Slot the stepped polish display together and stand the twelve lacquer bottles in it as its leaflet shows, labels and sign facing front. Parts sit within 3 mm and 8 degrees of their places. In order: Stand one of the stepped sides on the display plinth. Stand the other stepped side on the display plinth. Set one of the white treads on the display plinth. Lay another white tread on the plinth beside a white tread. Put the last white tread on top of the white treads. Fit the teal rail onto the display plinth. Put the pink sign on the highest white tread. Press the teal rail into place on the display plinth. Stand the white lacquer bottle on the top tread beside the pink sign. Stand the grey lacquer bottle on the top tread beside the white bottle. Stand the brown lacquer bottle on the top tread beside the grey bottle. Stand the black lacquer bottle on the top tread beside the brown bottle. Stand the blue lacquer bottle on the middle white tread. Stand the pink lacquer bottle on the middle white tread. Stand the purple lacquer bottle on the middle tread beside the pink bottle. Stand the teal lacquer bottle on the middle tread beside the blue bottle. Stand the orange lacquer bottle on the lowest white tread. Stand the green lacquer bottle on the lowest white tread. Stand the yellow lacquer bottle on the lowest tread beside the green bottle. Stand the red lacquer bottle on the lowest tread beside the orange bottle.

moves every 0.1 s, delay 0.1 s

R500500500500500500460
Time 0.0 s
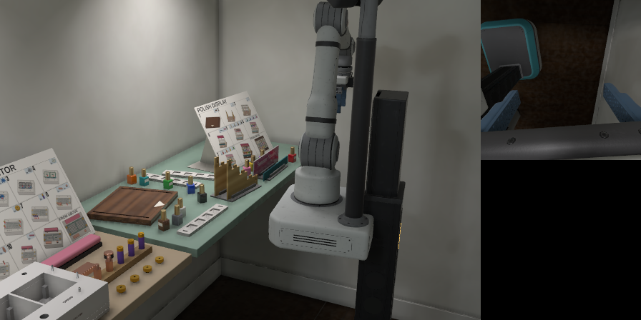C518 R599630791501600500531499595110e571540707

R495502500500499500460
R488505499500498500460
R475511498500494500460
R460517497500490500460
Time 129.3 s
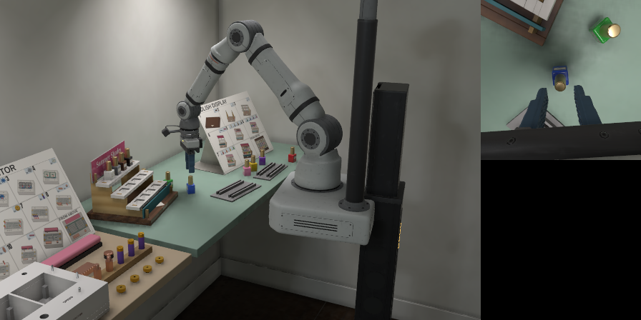C518 R457685766500600500468500595034e506557728

hold
R500499500
hold
R500500500500496500500
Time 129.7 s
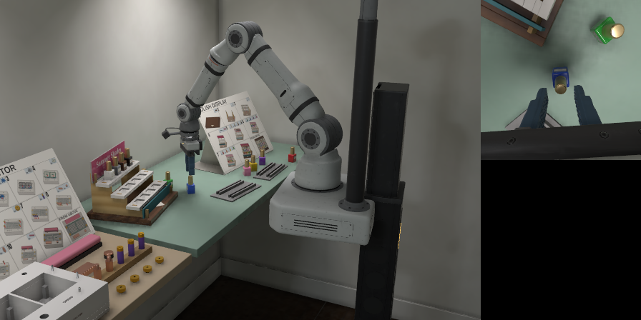C518 R457686766500600500468500595034e506557729

R500500500500490500500
R500500500500479500500
R500499500500467500500
R500499500500457500500
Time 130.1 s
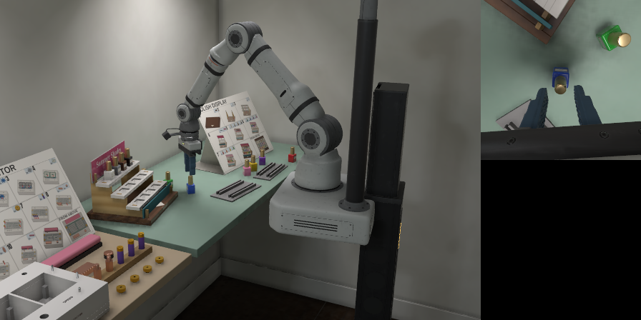C518 R457686766500600500449500586034e506557729

R500499500500453501500
R500500500500452500500
R501500500500452500500
R500500499500452500500
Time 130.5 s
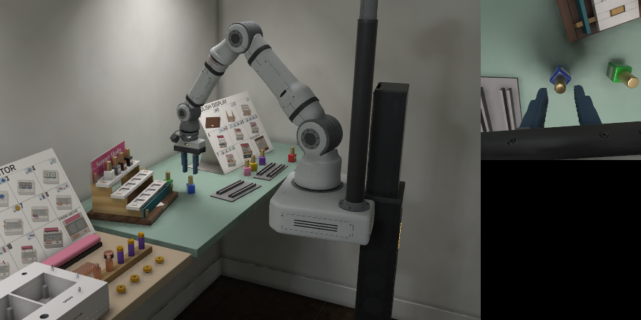C518 R457686766500600501408500538034e506557729

R500500499500453500500
R500500500500459500500
R500500500500470500500
R501500500500483500500
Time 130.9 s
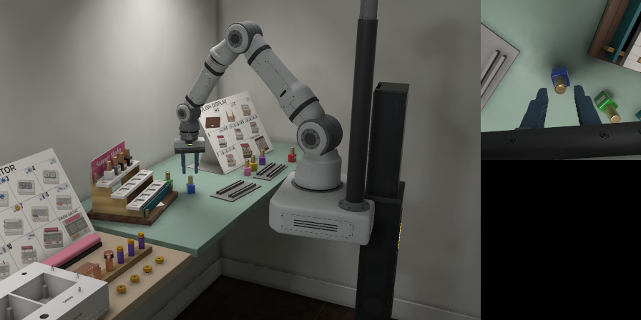C518 R457686766500600501402500479034e506557729

R501499500500493500500
hold
hold
R500500500
R500500500500501500500
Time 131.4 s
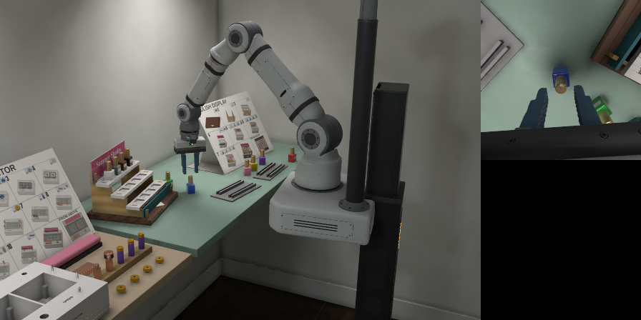C518 R457686766500600501405500469034e506557729

R500501500500508500500
R500502500500518500500
R500502500500533500500
R500502500500545500500
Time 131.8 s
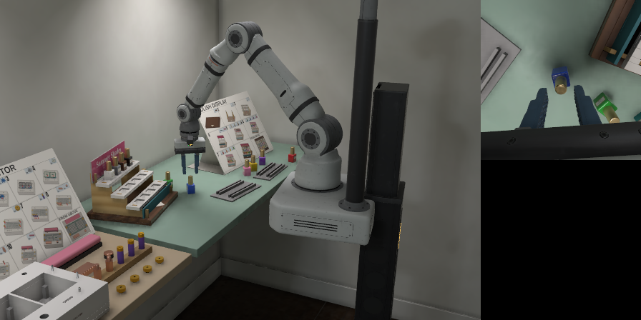C518 R457687766500600501401500485034e506557729

R500503500500552500500
R500503500500553500500
R500503500500554500500
R500502500500554500500
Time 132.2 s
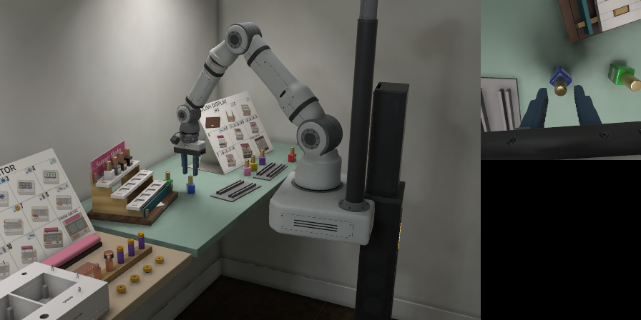C518 R457688766500600500415500553034e505558729

R500502500500554500500
R500502500500554500500
R500503499500554500500
R500503499500555500500
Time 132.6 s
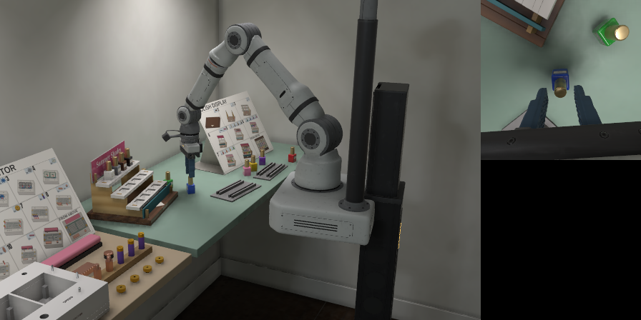C518 R457689766500600500475500597034e505559730

R500502500500555500500
R500502500500554500500
R501502500500554500500
R500502500500554500500
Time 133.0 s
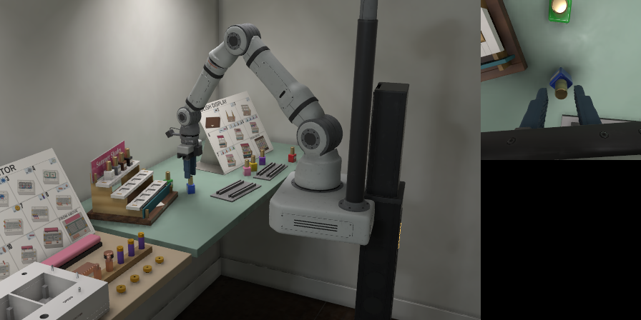C518 R457690766500600500548500588034e504559730

R500502500500554500500
R500502500500554500500
R500502500500554500500
R500502500500554500500
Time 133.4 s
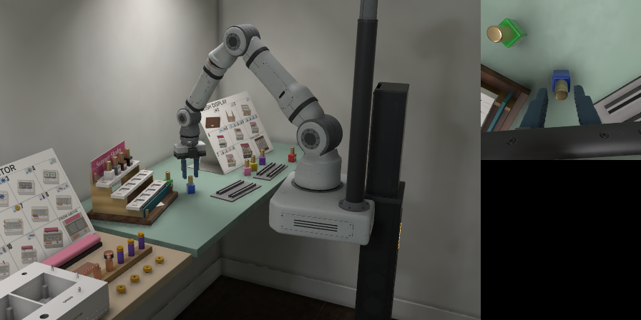C518 R457691766500600500595500531034e504560730

R500502500500555500500
R500502500500555500500
R500502500500554500500
R500503500500554500500
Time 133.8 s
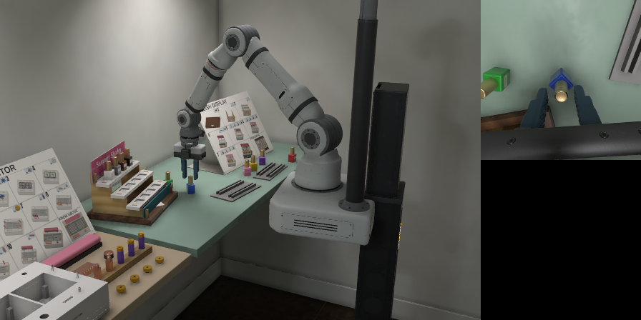C518 R457692766500600500591500458034e504560730

R500503500500553500500
R500503500500549500500
R500505500500535500500
R501508500500520500479
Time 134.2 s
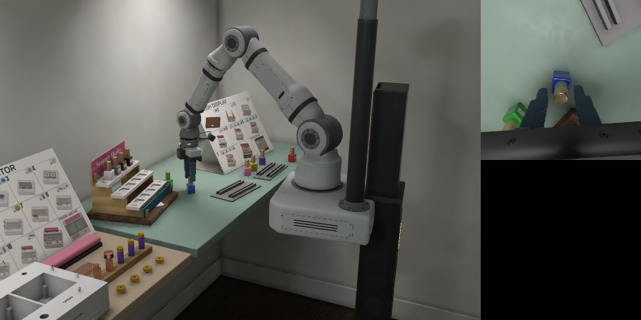C518 R457693766500600500542500409034e503561731

R501506500500508500500
R500502500500503500500
hold
hold
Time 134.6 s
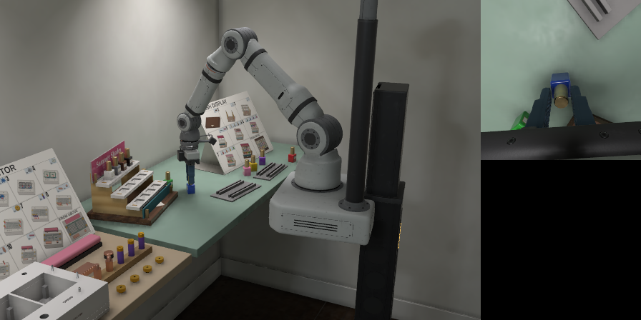C518 R457695766500600500531500405021e502562731

hold
hold
R500500500500500500494
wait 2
R500493500500498500500
R499484499500494500500
R496472495500484500500
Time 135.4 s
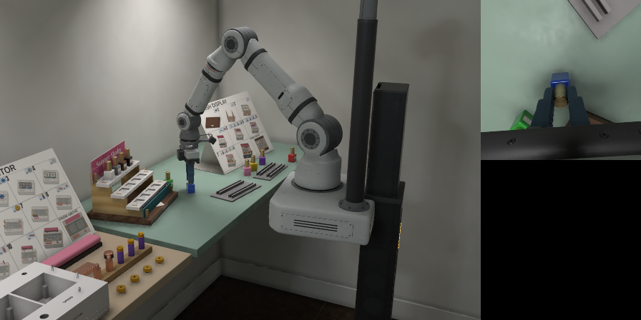C518 R457694766500600500532500405017e502562731

R491464490500473500500
R482460484500461500500
R475462479500454500500
R471470474500450500500
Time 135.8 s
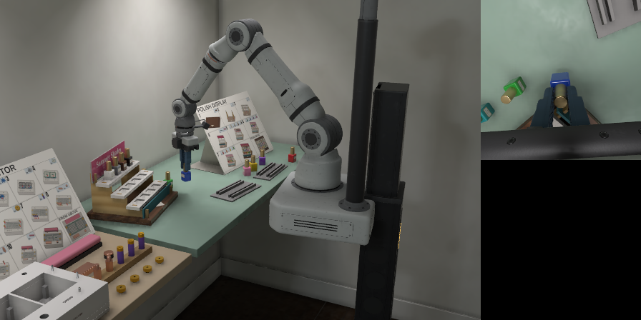C518 R452679761500600501568500427017e506555725

R470477473500449500500
R470482473500449500500
R470484474499449500500
R470487473499449500500
